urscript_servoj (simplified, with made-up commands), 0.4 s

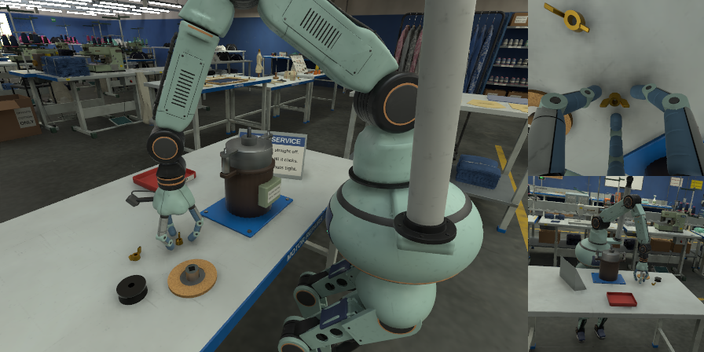R joints -24 41 109 -10 21 121, 398 194 18, 1 1 -100, 2 -100 -1, 45, tips 0 -30 146, 27 15 146, -26 15 147. Torso joints 241. Base. Camera 18 650 467, 29 -85 -44, -94 -34 3
servoj([-0.4110, 0.7181, 1.9017, -0.1684, 0.3688, 2.1159])
rq_move(174)
set_thumb([0.000, -0.030, 0.146])
set_index([0.027, 0.015, 0.146])
set_middle([-0.026, 0.015, 0.147])
set_torso([0.241])
set_base([0.000, 0.000, 0.0000])

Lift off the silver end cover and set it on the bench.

servoj([-0.4146, 0.6557, 1.9209, -0.1532, 0.4113, 2.1027])
rq_move(146)
set_thumb([0.000, -0.039, 0.147])
set_index([0.034, 0.020, 0.146])
set_middle([-0.033, 0.019, 0.147])
set_base([0.000, 0.000, -0.0001])
